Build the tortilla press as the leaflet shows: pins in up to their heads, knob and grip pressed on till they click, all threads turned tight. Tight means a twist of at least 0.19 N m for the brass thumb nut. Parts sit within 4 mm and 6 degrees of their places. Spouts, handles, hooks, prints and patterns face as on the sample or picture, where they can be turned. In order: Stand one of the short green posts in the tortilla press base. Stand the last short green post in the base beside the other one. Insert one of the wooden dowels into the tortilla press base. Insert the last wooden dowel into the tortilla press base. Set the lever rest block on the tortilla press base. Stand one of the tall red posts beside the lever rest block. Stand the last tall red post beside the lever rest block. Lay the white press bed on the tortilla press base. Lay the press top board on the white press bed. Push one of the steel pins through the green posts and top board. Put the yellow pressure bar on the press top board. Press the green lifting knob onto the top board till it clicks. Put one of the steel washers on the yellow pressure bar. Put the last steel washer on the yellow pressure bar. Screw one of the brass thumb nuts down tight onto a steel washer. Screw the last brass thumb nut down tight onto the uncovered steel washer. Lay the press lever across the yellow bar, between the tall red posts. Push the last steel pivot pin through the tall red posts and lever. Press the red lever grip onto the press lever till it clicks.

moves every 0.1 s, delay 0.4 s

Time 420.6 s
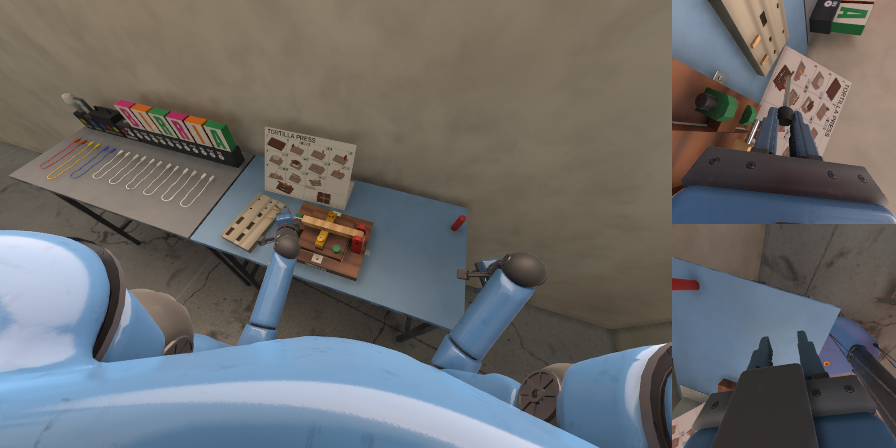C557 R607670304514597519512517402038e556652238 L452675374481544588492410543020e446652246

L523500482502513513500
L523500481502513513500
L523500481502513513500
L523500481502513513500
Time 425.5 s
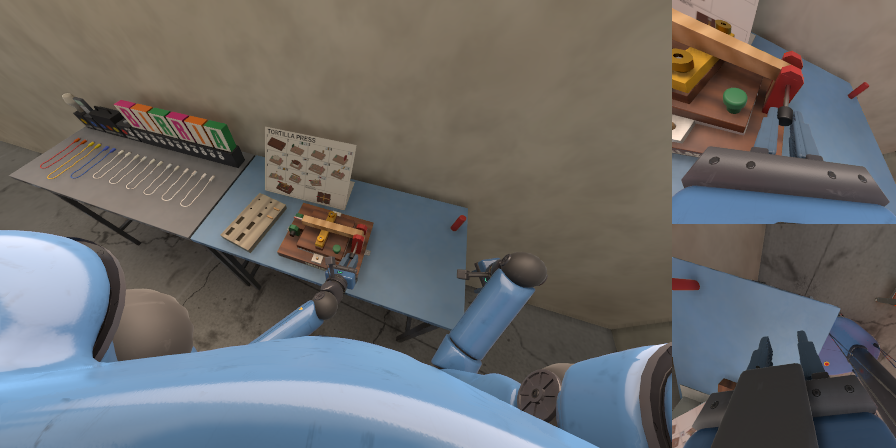C557 R607670305514597519512517402038e556652239 L514687334540541582591474468020e429649238

L503500508
L503500507
L503500507
L503500508
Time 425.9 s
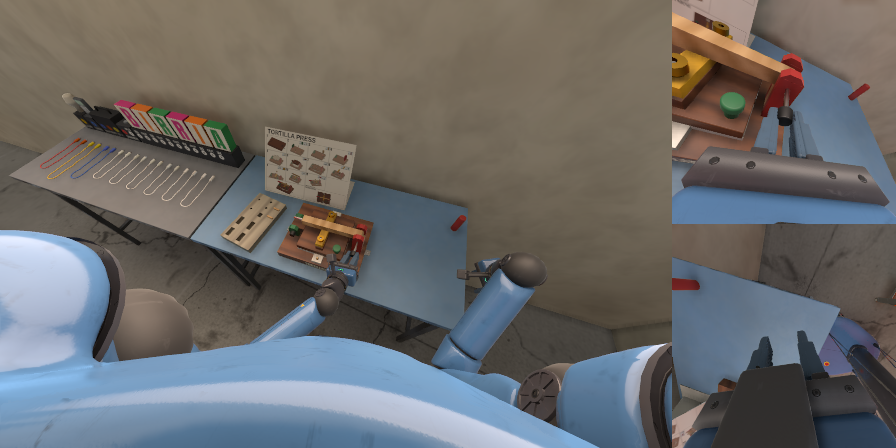C557 R607670305514597519512517402038e556652239 L515687337540541582591474468020e431650239

L503500508
L503500508
L503500508
L503500508
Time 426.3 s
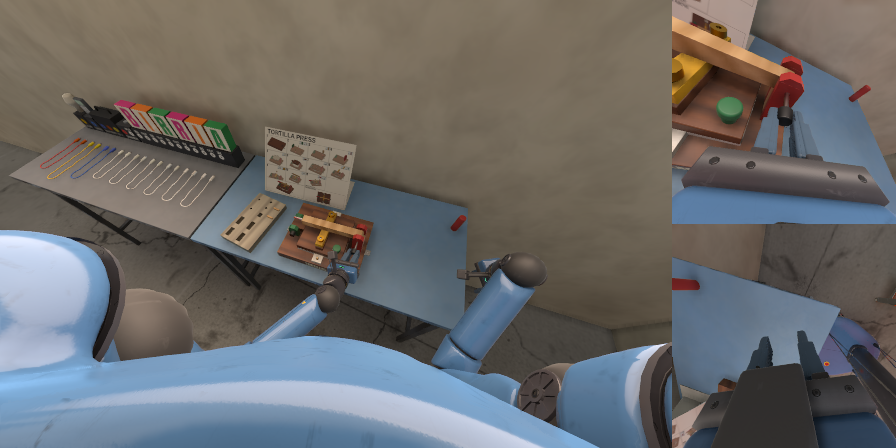C557 R607670305514597519512517402038e556652239 L516687339540541582591474468020e432650240

L503500508
L503500508
L503500508
L503500507
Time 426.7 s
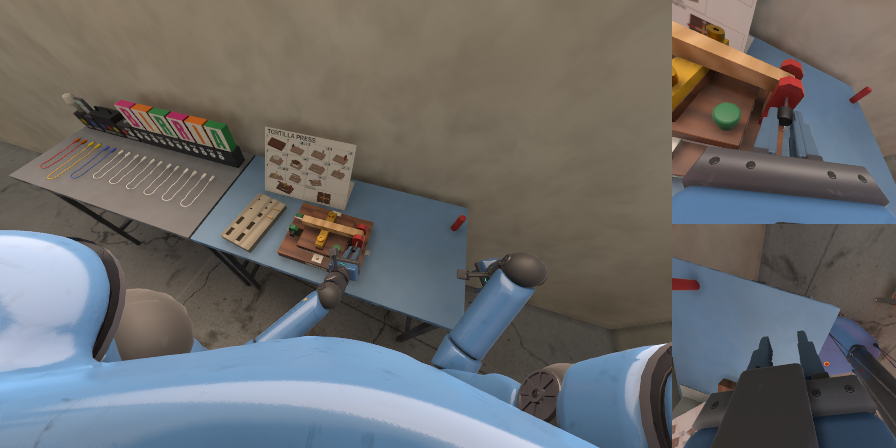C557 R607670305514597519512517402038e556652239 L517687341540541582591474468020e434650241

L503500507
L503500508
L503500508
L503500508
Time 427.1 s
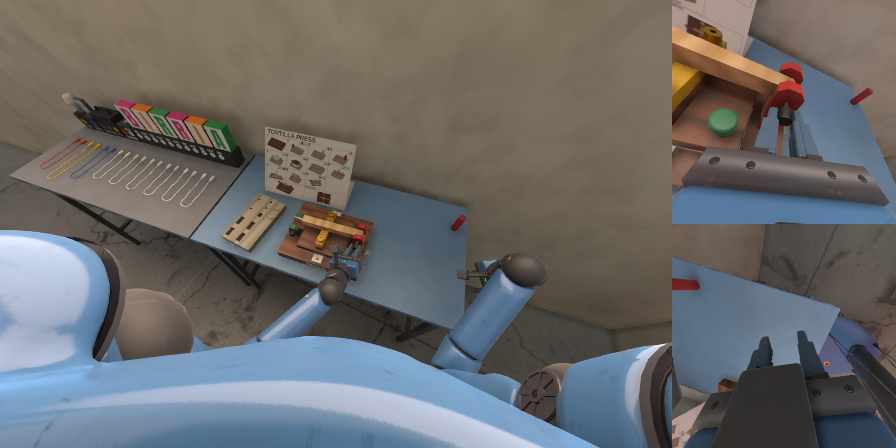C557 R607670305514597519512517402038e556652239 L518687344540541582591474468020e436651242

L503500508
L503500509
L504500510500500500500
hold
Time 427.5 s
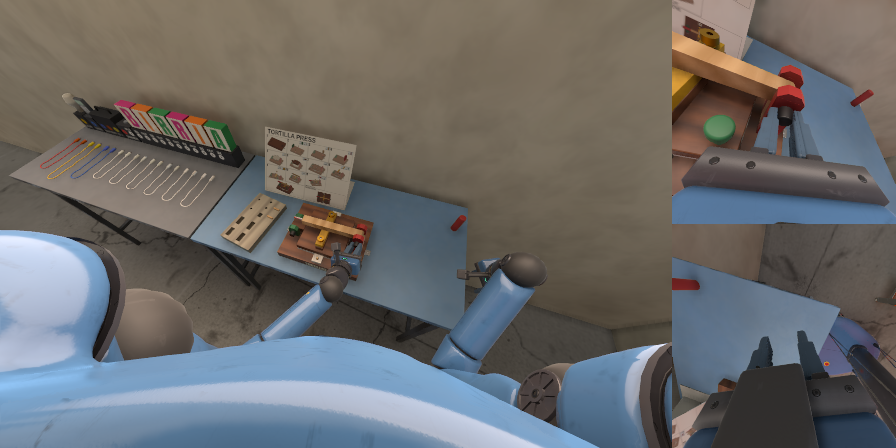C557 R607670305514597519512517402038e556652239 L519687346540541582591474468020e438651244

hold
L501500502
L499500497
L499500496
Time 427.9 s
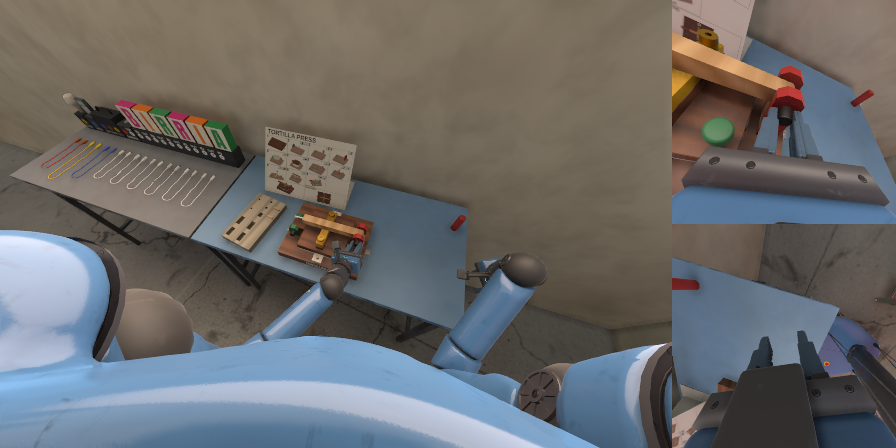C557 R607670305515597519512517402038e556652240 L519687348540542582591474468020e439651246

L499500496500500500514
L499500497
hold
hold
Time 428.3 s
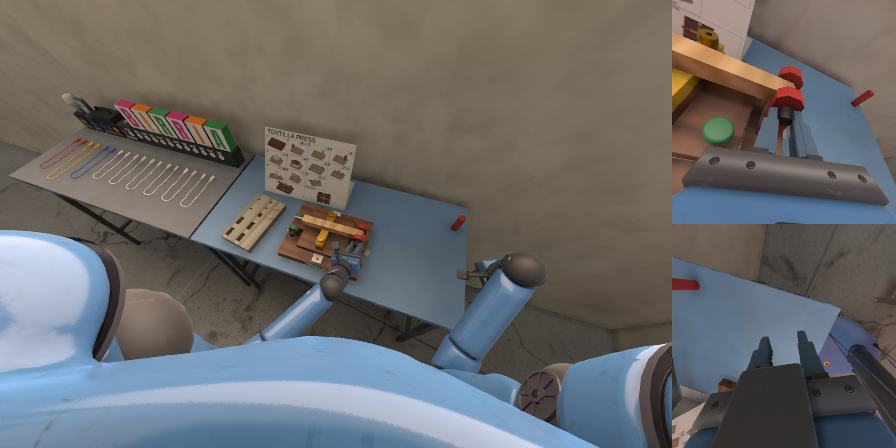C557 R607670304514597519512517402038e556652238 L518687346540541582591474468020e438651243

R501501503500499500500 L500499499
R504505514500495498500 L496495491
R508510526501491495510 L489491482499500500500
R512513535502487493500 L476488478495496500500
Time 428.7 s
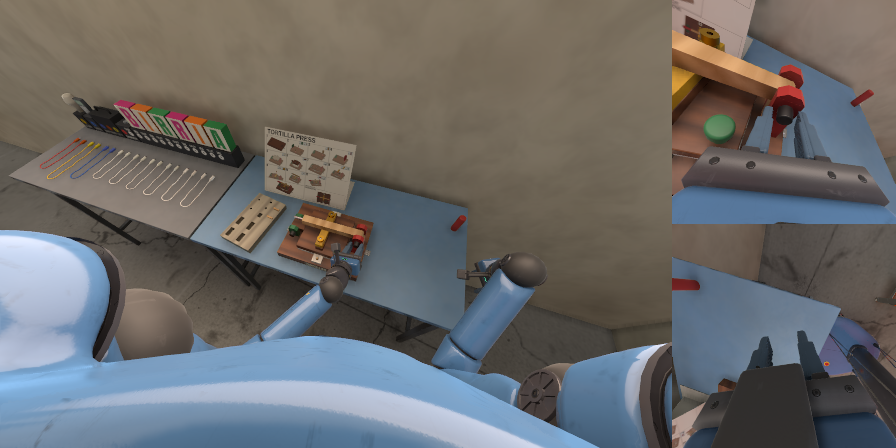C557 R607670305514597519512517402038e556652239 L518687345540541582591474468034e437651243

R514513542502484492500 L464487478490491500500
R514513545502484492500 L455489485487489501500
R514514546503484492500 L450491492486488501500
R514515546503483491500 L447492496486487500500
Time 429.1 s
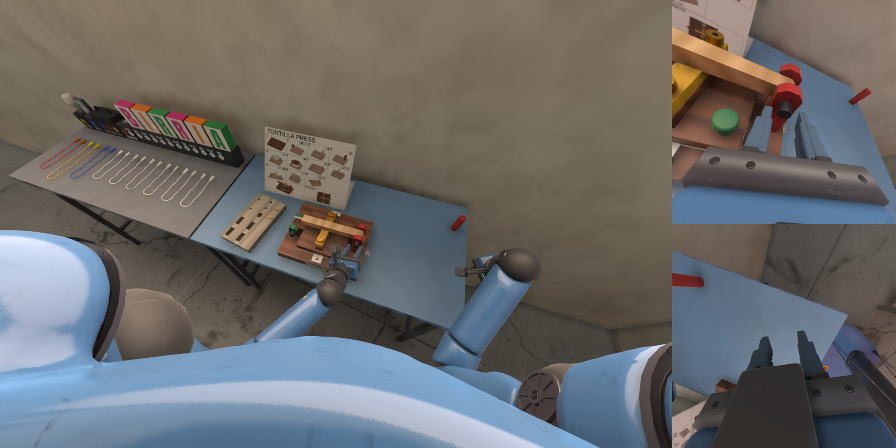C557 R609673310516597520520517403038e557652240 L516685341540542581591474469034e433650240

R514515546502483491500 L447493498486487500500
R514514546502484492500 L447494500485488501500
R514514546503483492500 L446494501485488501500
R515516545503483491500 L447494501486488500500
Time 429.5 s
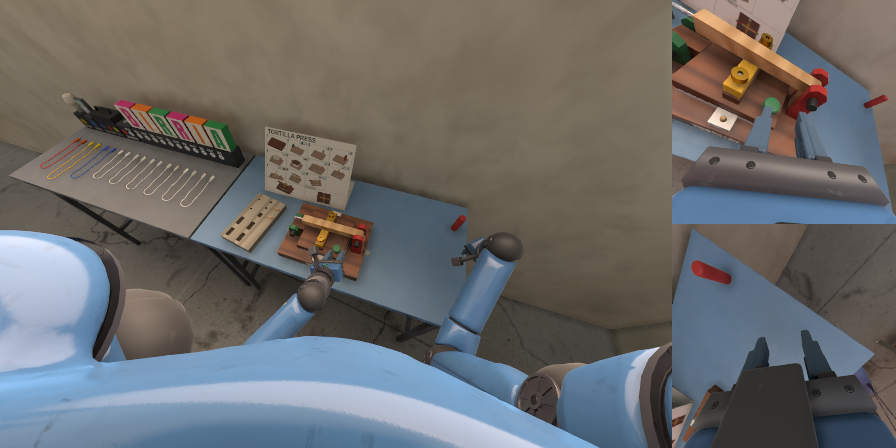C557 R615679330522593528544516412048e563651250 L497680334527557578595470488034e426647230

R514517544503484491500 L447494501486488500500
R513519544502483492500 L446494502486487501500
R513521542502483492500 L446494502486487501500
R512521533502486493500 L446494502486487501500
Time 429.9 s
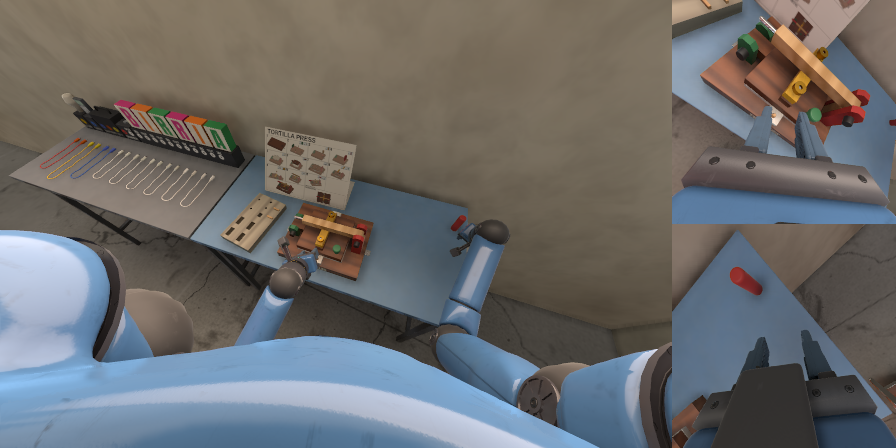C557 R621686350525589537567511427048e568648260 L474677333514573567595471512034e434646221

R509519523502489494500 L446494501485488501500
R504511512 L446493500485488501500
R501503503501498499500 L447493500486488501500
L454493499488489501500
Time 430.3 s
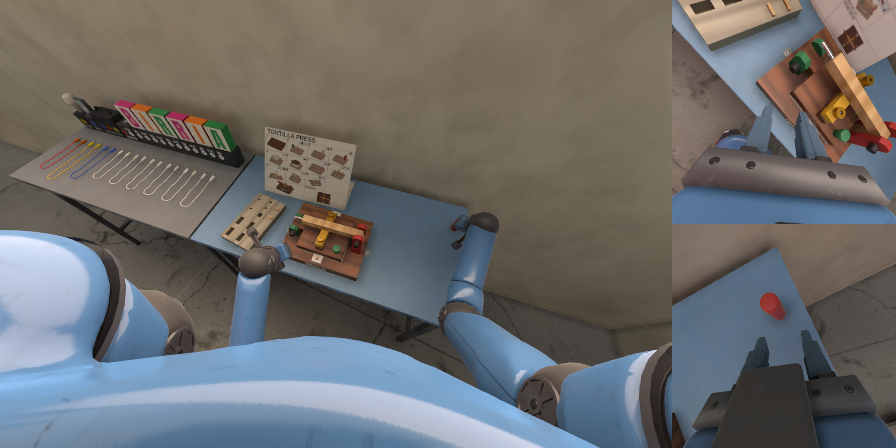C557 R627694370526585546584504447048e574642273 L450675333503586552590476535034e447648227

L464494498490491501500
L479496499494495501500
hold
hold
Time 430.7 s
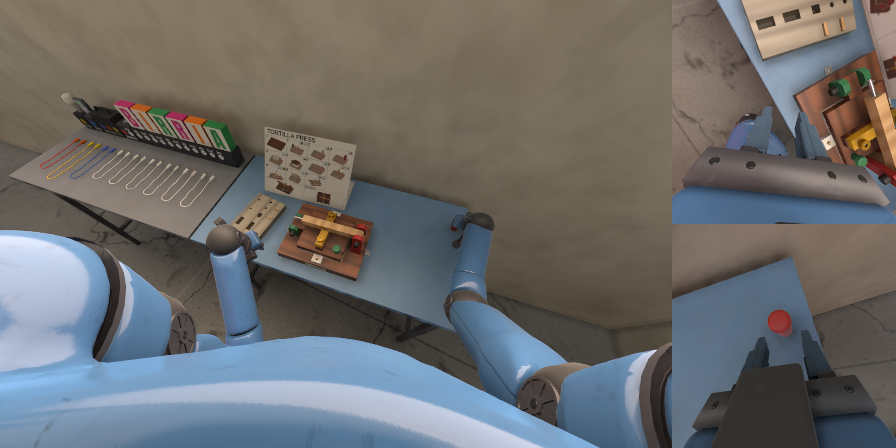C557 R630700376525583550590500456048e577639277 L427672333495595532583486554034e449652246

hold
hold
R502506505
R504514510
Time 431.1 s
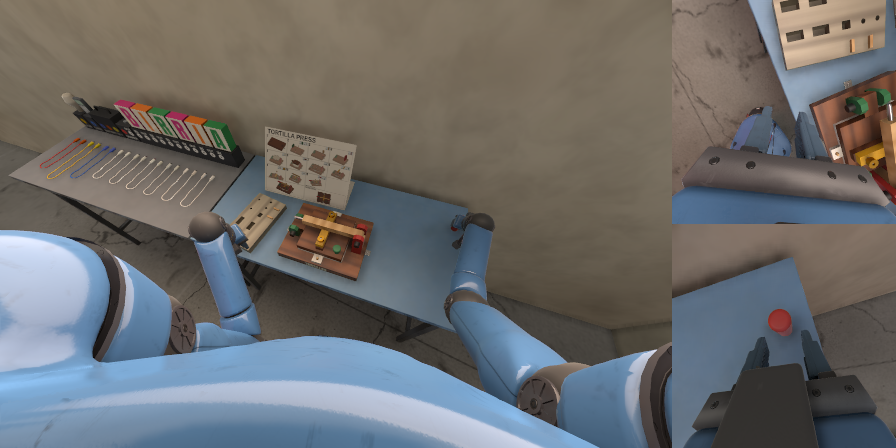C557 R630700376525583550590500456048e577639277 L418670333493597522578492562034e447652254

R506517512
R506517511
R505515509
R504513508
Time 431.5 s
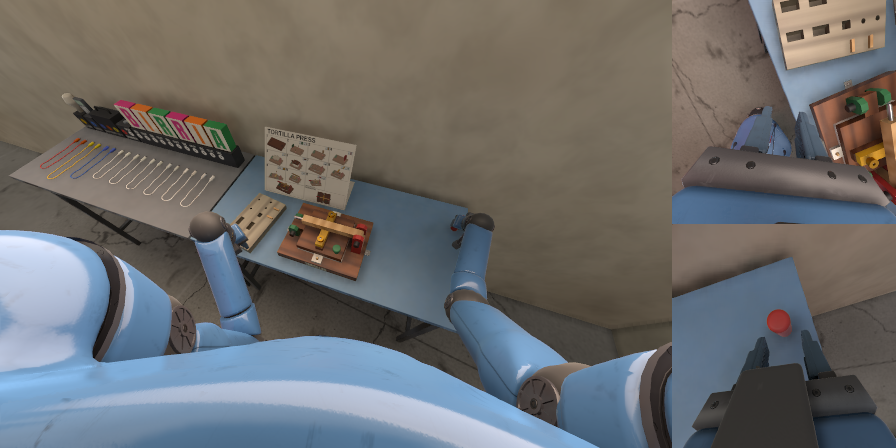C557 R630701377525583550590500456048e577638278 L418670333492597522578492562034e447652255

R503509506
R502506504
hold
hold
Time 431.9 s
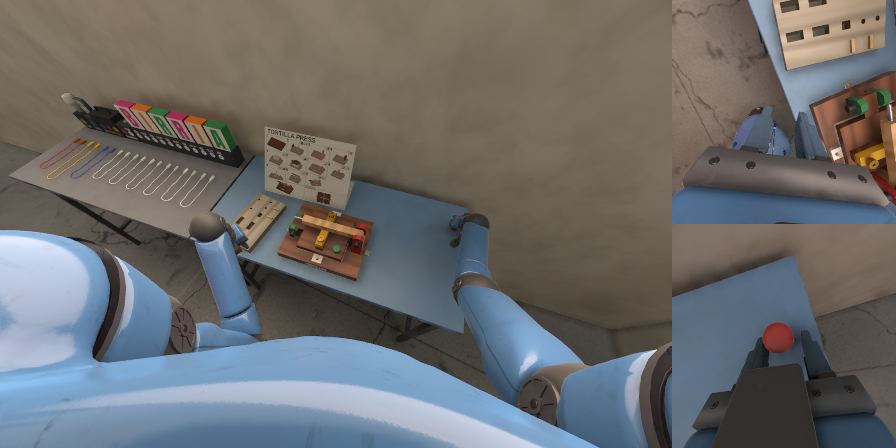C557 R633709381525583550590500456048e582631286 L418670333492597522578492562034e447652254

hold
R500500500500500500460
R500500500500500500460
R500499500500500500460
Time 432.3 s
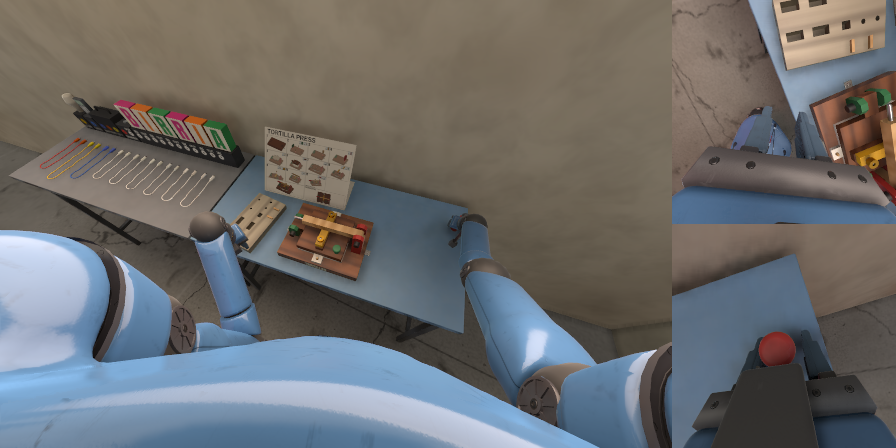C557 R634712384525583550590500456048e585625292 L418670333492597522578492562034e447652255

hold
hold
R500500500500500500466
hold
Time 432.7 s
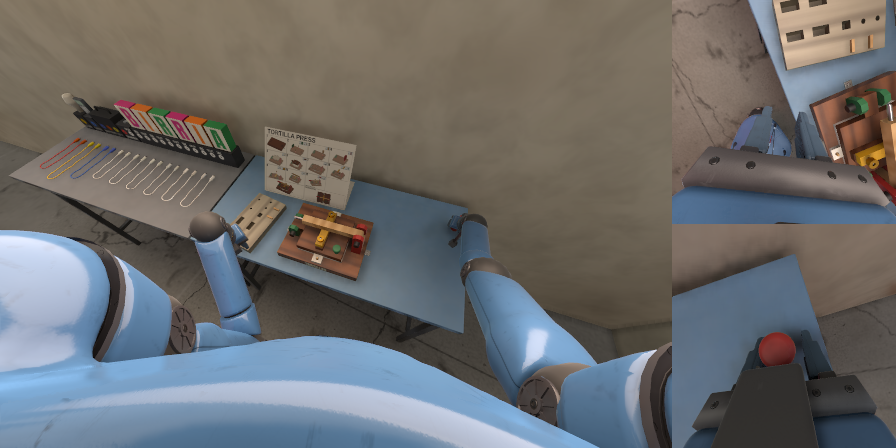C557 R634712384525583550590500456048e585625293 L418670333492597522578492562034e447652255

hold
R500494500
R499488499499500499500
R498482496494499496500
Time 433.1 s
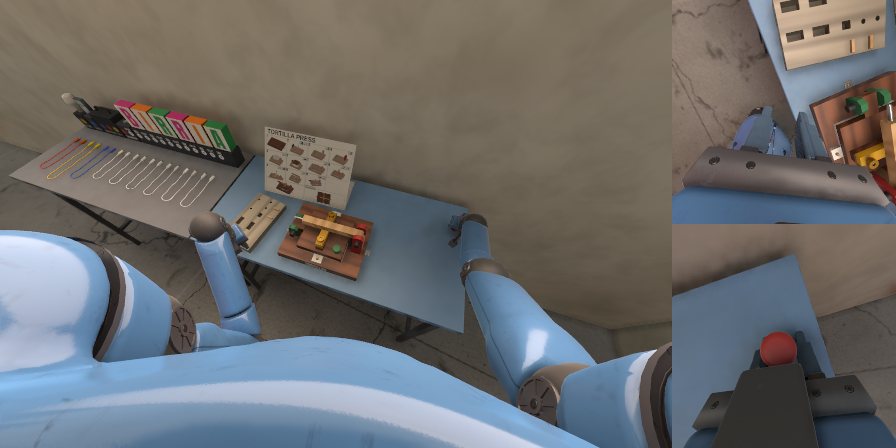C557 R634712384525583550590500456033e585625292 L418670333492597522578492562034e447652255

R496479492488497493500
R493478489485497492500
R490479486484497491500
R489481483483497490500
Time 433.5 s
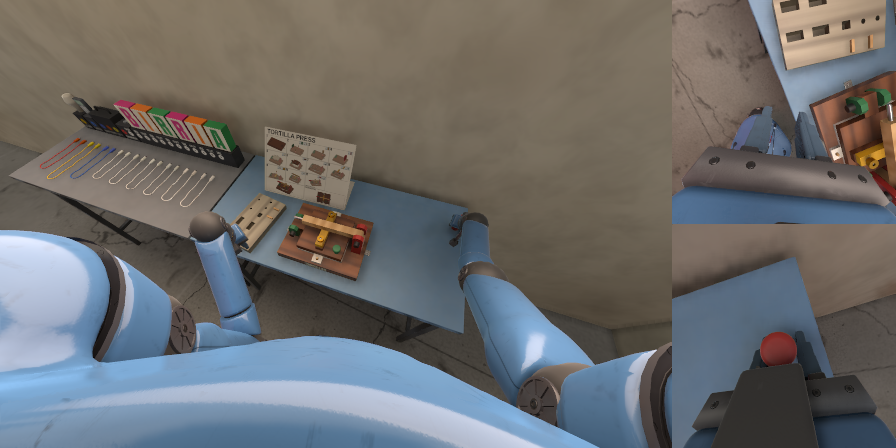C557 R633709383525583550590499456033e583628290 L418670333492597522578492562034e447652254

R487483482483497491500
R486484482484497491500
R486485481484497491500
R486485480483497491500
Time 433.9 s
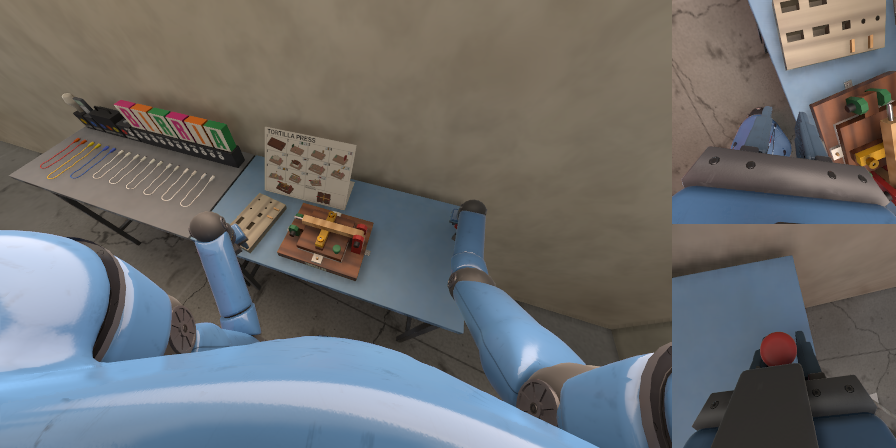C557 R631700379534588533590480462033e578632288 L418670333492597522578492562034e447652255

R486484481483496491500
R486484482483496491500
R486484482484497491500
R488485485486498492500
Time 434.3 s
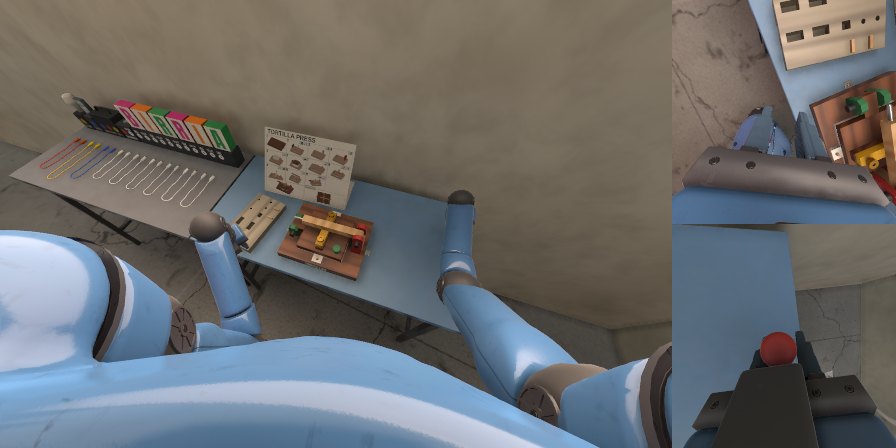C557 R625693371545588513588459474033e572634287 L418670333492597522578492562034e447652255

R491487488489498494500
R496492494493499496500
R499498498
R500500500500500500500
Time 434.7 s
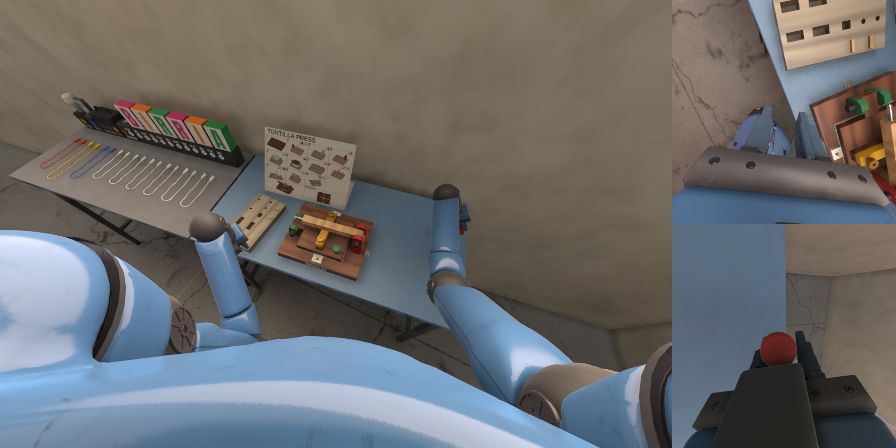C557 R618686362557582495582443491033e566635288 L418670333492597522578492562034e447652255

hold
hold
B501506506
B502516517
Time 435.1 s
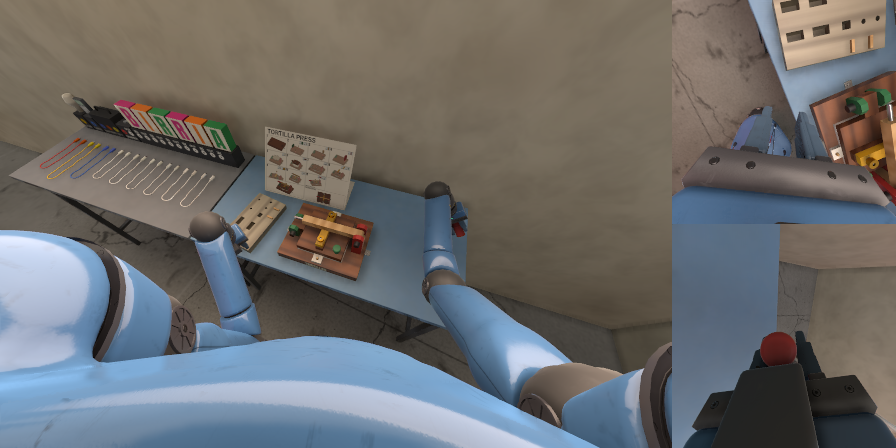C557 R616682359562577487578437499033e564635289 L418670333492597522578492562034e447652255

B504528530
B505538540
B506547549
L494503501 B506553556
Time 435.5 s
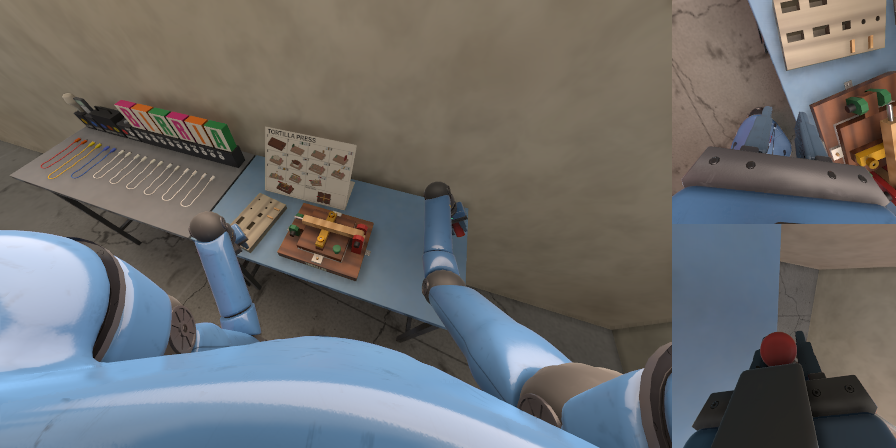C557 R616683359562578487578438499033e563635289 L417670333492597523578492562034e446652255

B506557562
B506559564
B506559564
B506558563
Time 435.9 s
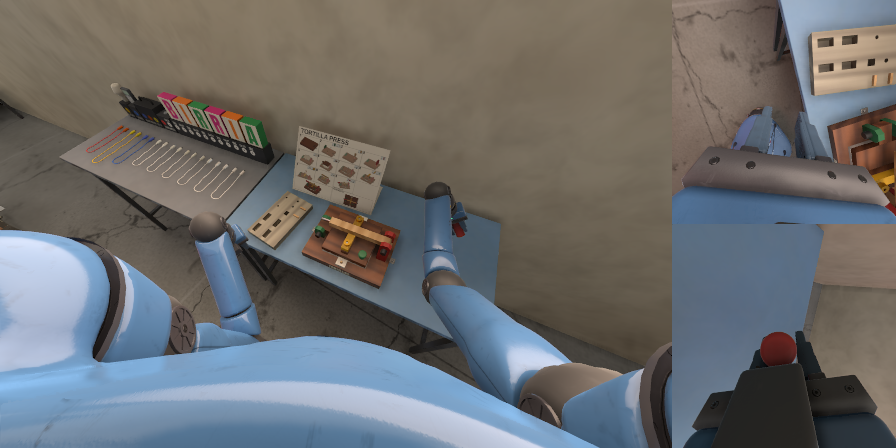C557 R616683359561578487578438499033e563635288 L417670333492597522578492562034e445652254

B505554558
B505548552
B505540543
B504530533
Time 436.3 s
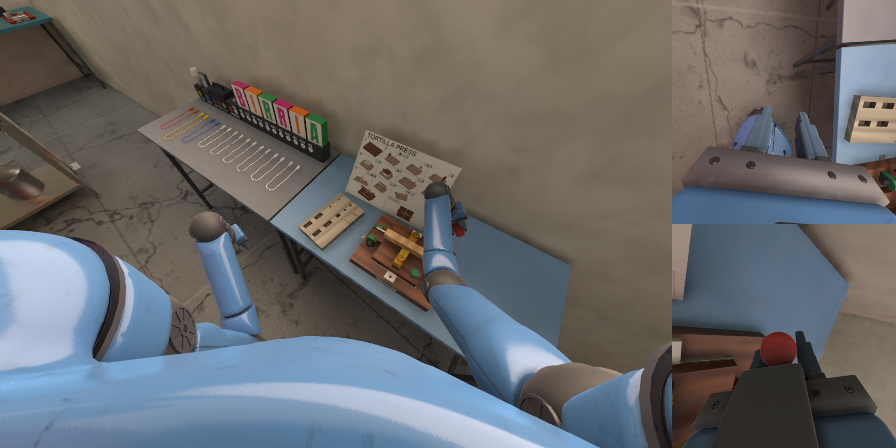C557 R616683359562577487578438499033e564635288 L418670333492597522578492562034e447652254

B503519522
R505501498 B502508510
hold
hold
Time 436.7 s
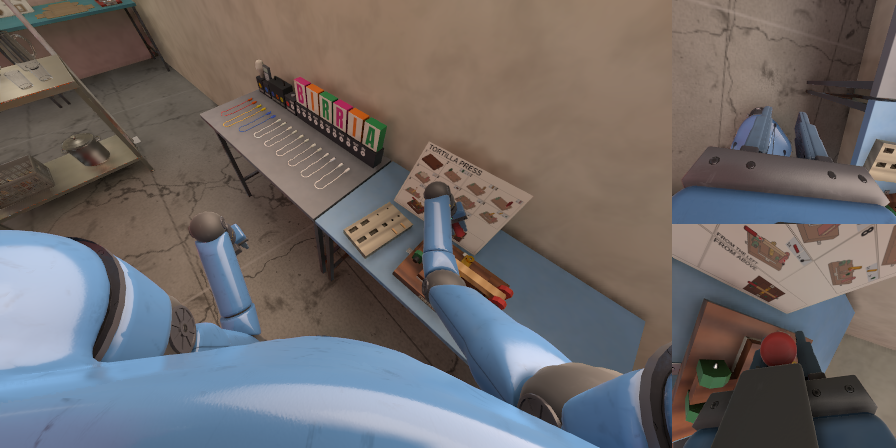C558 R617682359562577487578437499033e566635287 L419671333493597522578492562034e449652254

hold
hold
hold
hold
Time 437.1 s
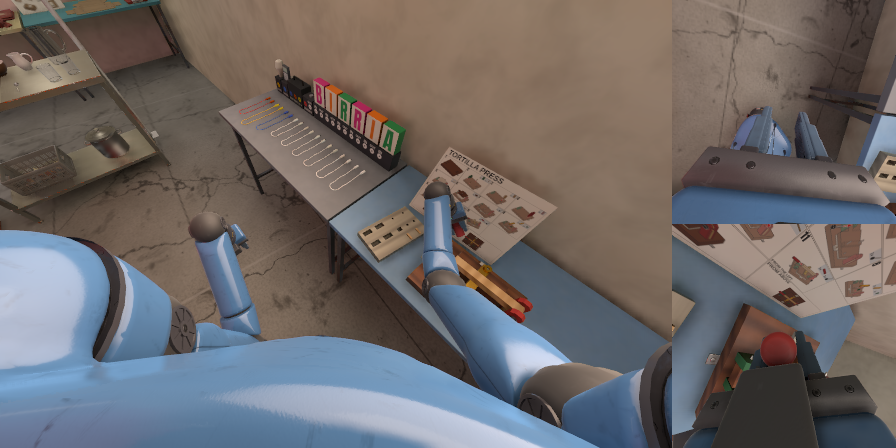C557 R616682359562577487578437499033e565635288 L418670333493597522578492562034e448652254

hold
hold
hold
R496501496496499498500
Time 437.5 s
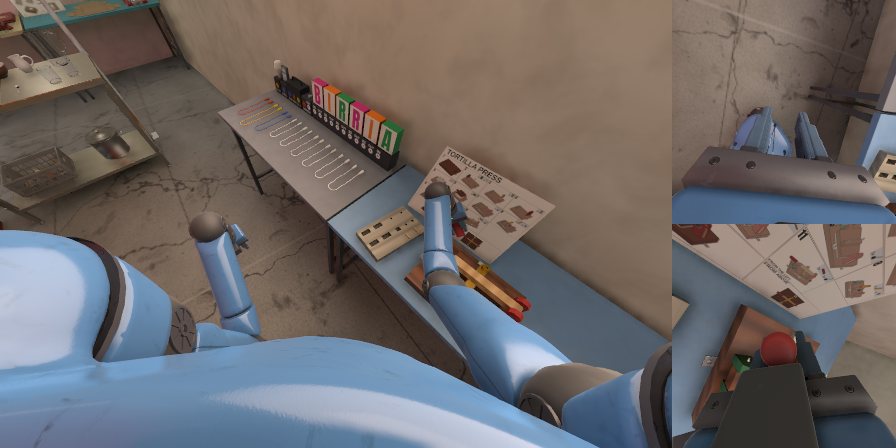C557 R616683359562578487578438499033e564635288 L418670333492597522578492562034e447652254

R489502492492498496500
R483502489489498494500
R480503488487498493500
R479503488487498492500
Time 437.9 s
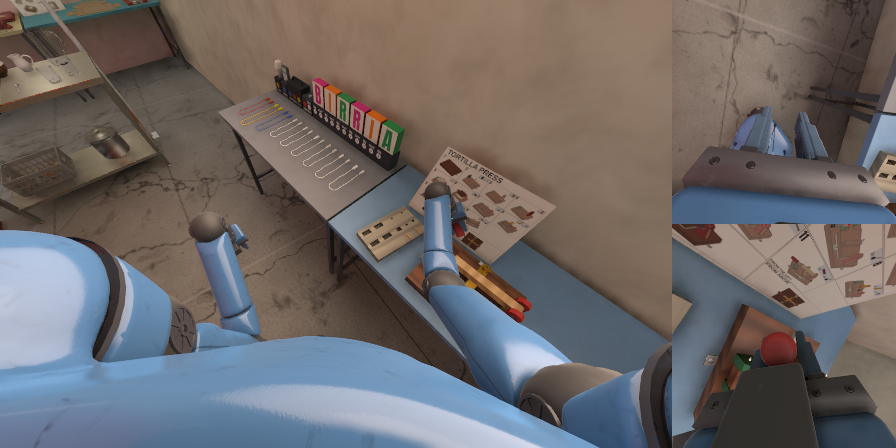C557 R616683359562578487578438499033e564635288 L418670333492597522578492562034e447652254

R480503488487497492500
R481503488486497493500
R481503488486498493500
R481503487486498493500
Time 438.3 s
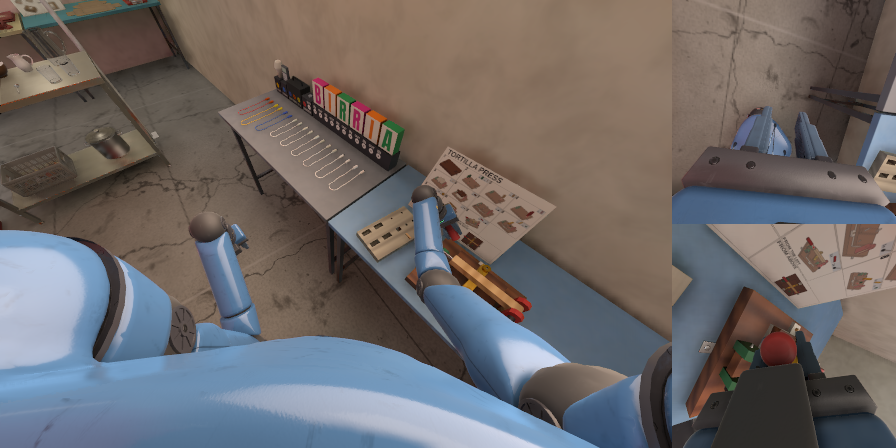C557 R610684355569569477572432512033e560635289 L418670333492597522578492562034e447652254

R484503485487497493500
R492504485489498494500
R499504487491499496500
R501502493495499498500
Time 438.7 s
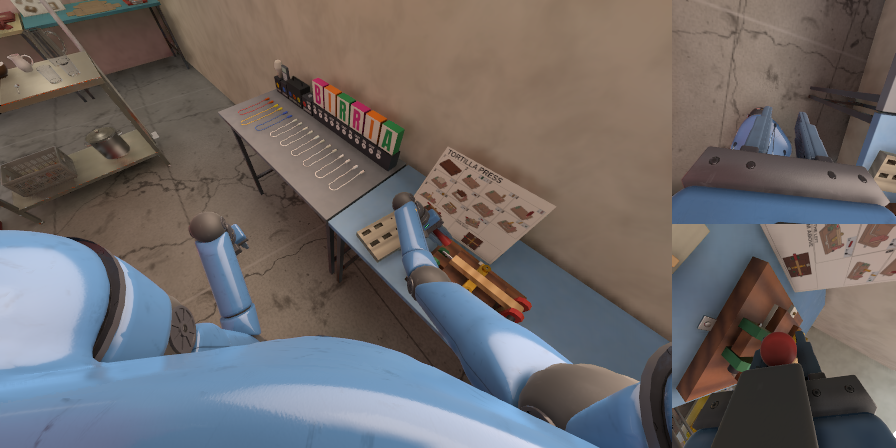C557 R601686350577555467563428529033e554633291 L418670333492597522578492562034e447652254

hold
hold
hold
R503500497
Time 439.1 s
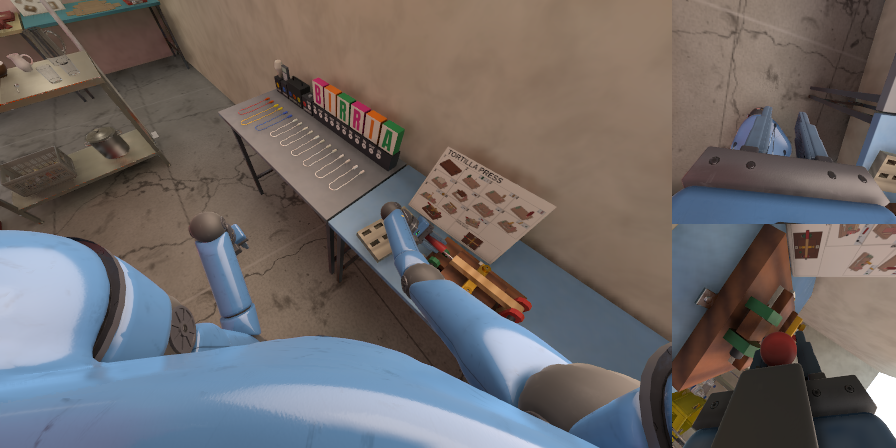C557 R597687344583541462555429544033e552633292 L418670333492597522578492562034e447652254

R504500495
R505501493
R507501492
R508501491
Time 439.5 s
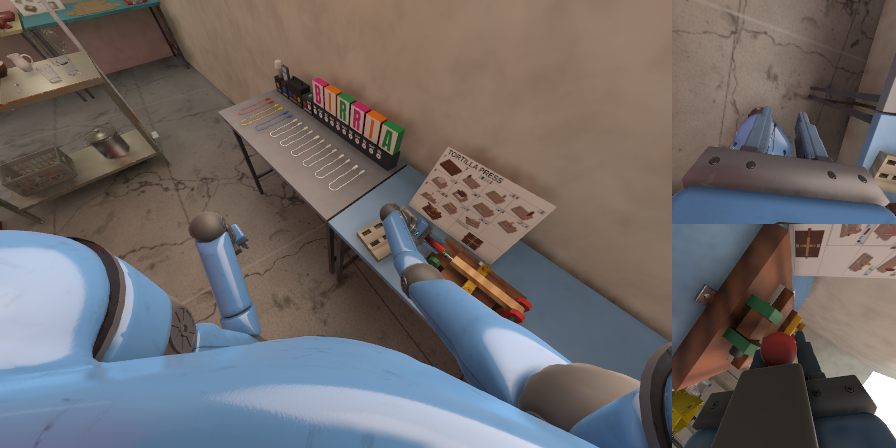C557 R596687343583540462555430545033e551633292 L418670333492597522578492562034e447652254

R508501491
R509501489
R510501488
R511501486
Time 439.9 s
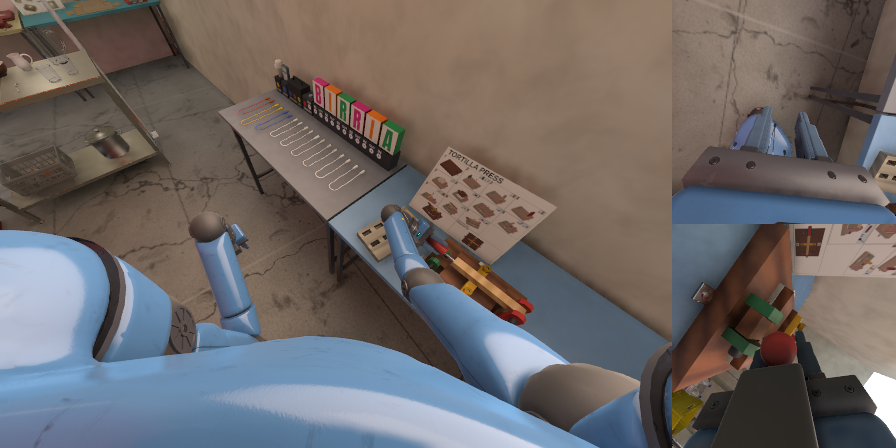C558 R597687342583540462555429545033e552634289 L418670333492597522578492562034e447652254

R512501485
R513502484
R513502484
R512501485
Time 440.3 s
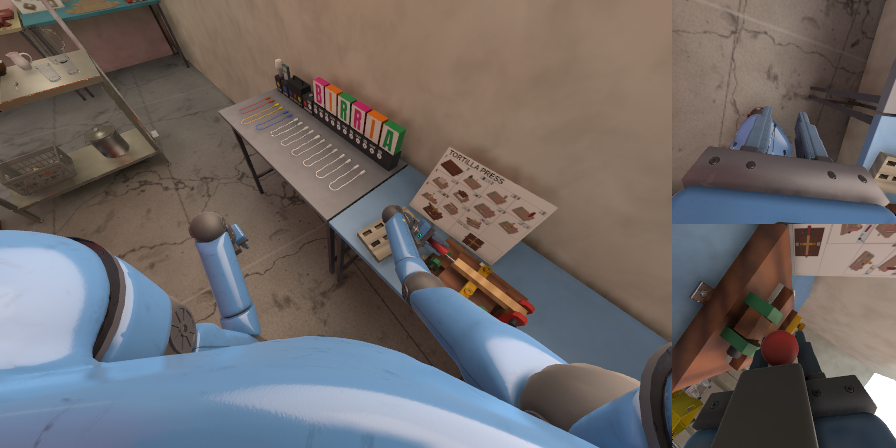C558 R598687341583541463555429545033e553636286 L418671332492597522578492562034e448652253

R511501486
R510501489
R509501490
R509501489
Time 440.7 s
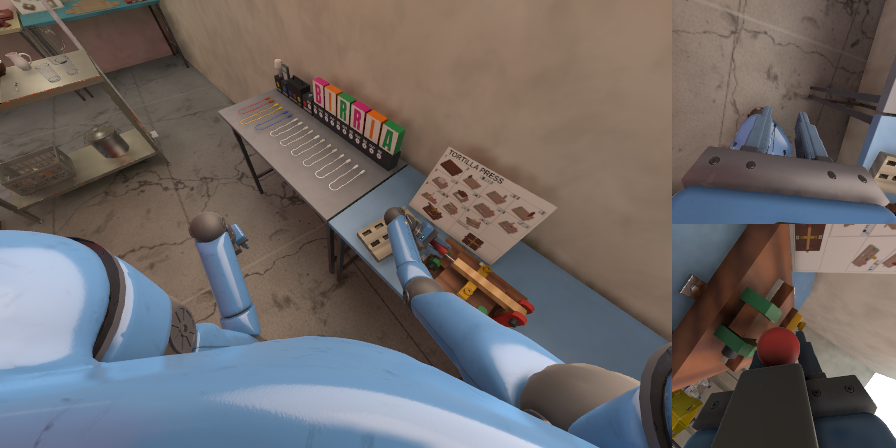C558 R600687338583541462555430545033e553638284 L418671333492597522578492562034e448652253

R510501488
R512502487
R513502485
R513502484
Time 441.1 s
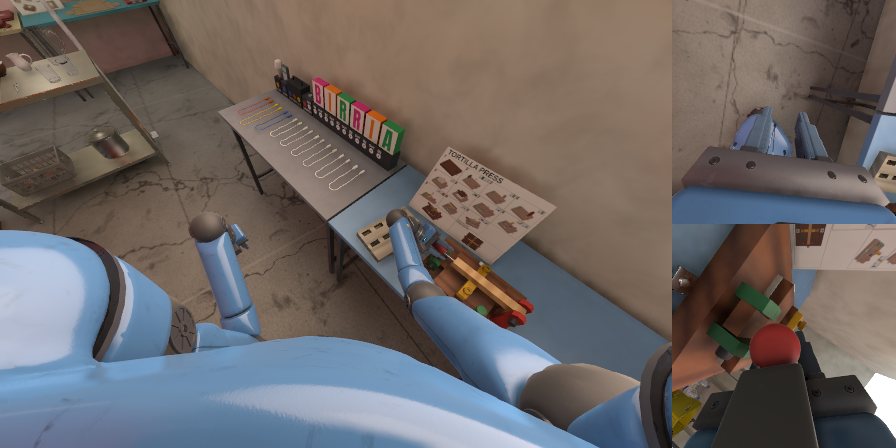C558 R602687336583541463555430545032e554639282 L418670333492597522578492562034e448652254

R514502483
R515503481
R503500496500500500500 B500500500
R502500497
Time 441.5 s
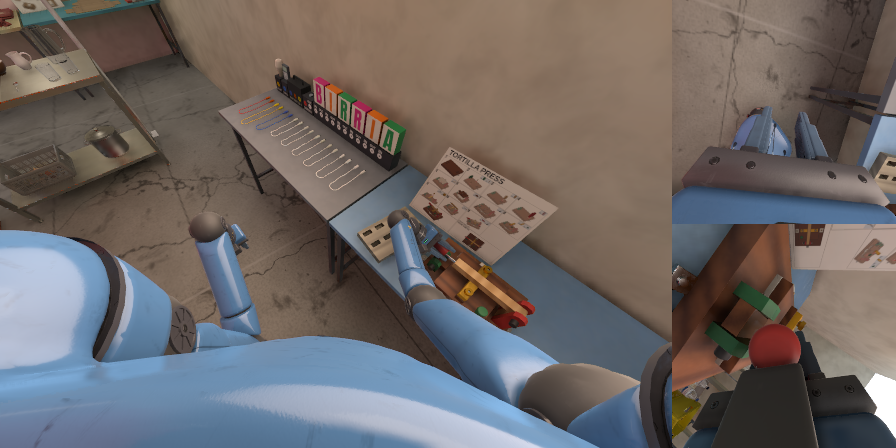C558 R603687335584541463554429545032e555640279 L418671332493597522578492562034e448652253

R505500496501500501500
hold
hold
hold
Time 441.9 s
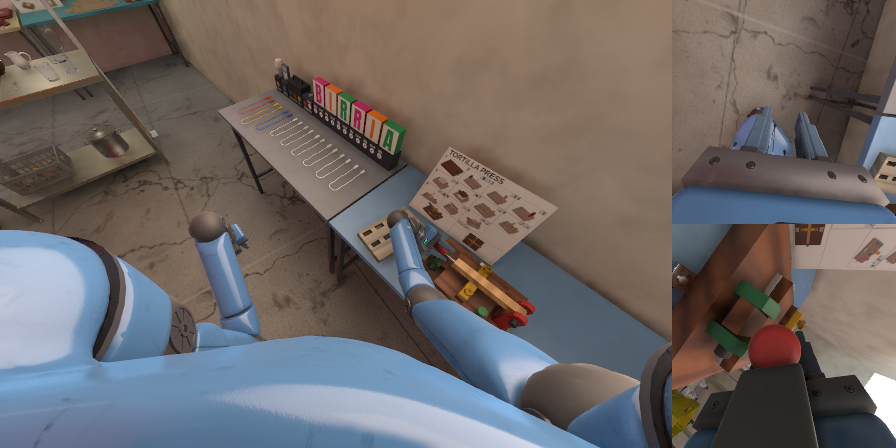C558 R602686336584540464554429546032e554640279 L418671333492597522578492562034e448652253

hold
R500500500
R496500504
R493502504499501499500
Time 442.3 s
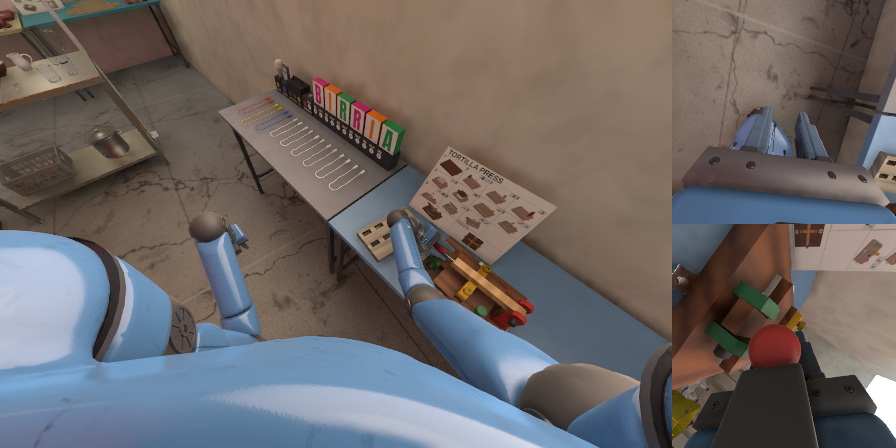C558 R602686336584541464554429545032e554640280 L418670333492597522578492562034e447652254

R491503501499501498500
hold
R497500501
hold
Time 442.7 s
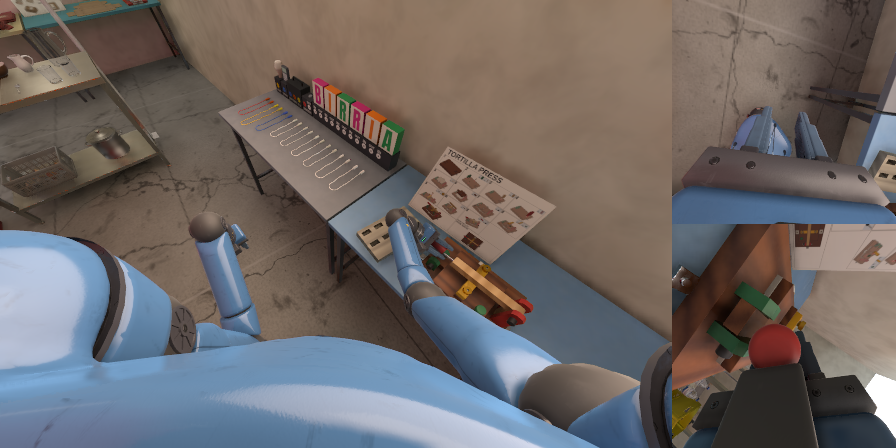C557 R600687338583541463555429545032e553639283 L418670333492597523578492562034e446652255

hold
hold
hold
R501500499
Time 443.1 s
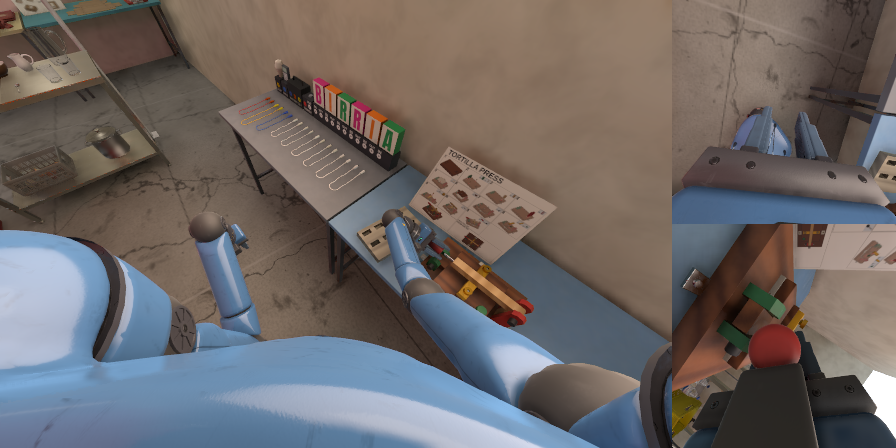C557 R598688338584539462554429545032e552638284 L418670333492597522578492562034e447652254

R502499497
R503499495500499500500
R504499495
R504500495
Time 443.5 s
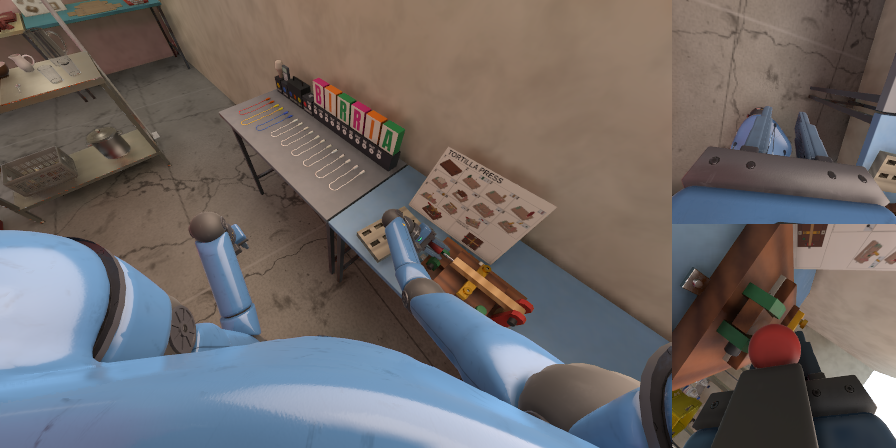C557 R598688338584539462554429545032e552638285 L418670333492597522578492562034e447652254

R503500496
R503500496
R503500496
R504499495
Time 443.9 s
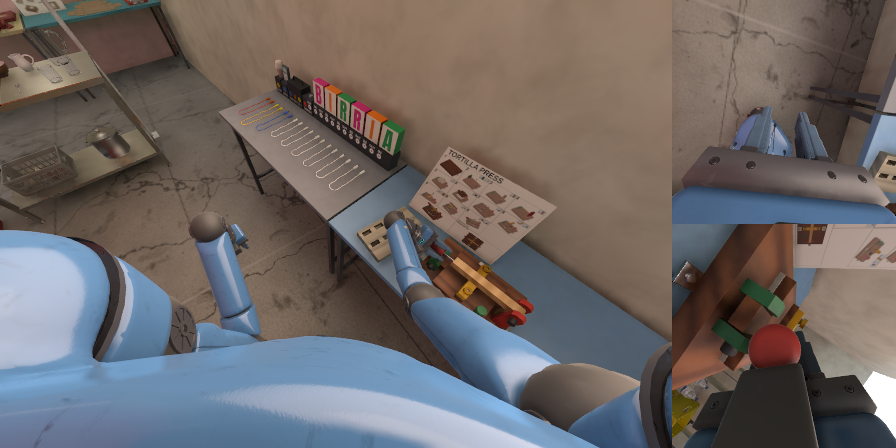C557 R600687336584539463553429546032e553640282 L418670333492597522578492562034e447652254

R504499495
R504500495
R503500496
hold
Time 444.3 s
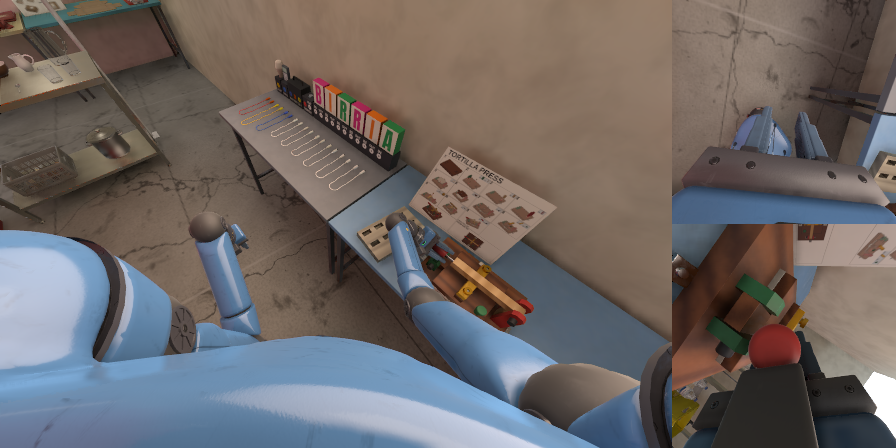C557 R601688334584539463553429546032e553641279 L418670333492597522578492562034e447652254

hold
hold
R500499500500500500510
R500499500500500500505
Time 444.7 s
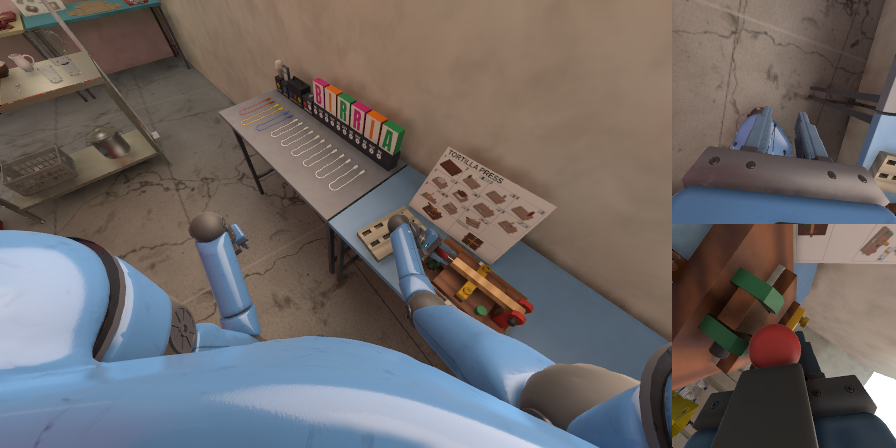C557 R603688332584539463553429546032e554642277 L418670333492597522578492562034e447652255

hold
hold
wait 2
R498500503
R492500510
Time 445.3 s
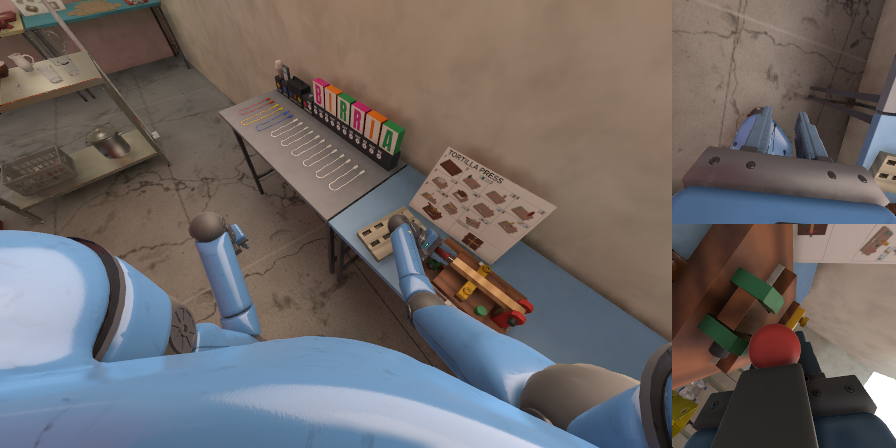C557 R603687332584539463553429546037e554642277 L418670333492597522578492562034e447652254

R486500516
R483500520
R482500521
R483500521
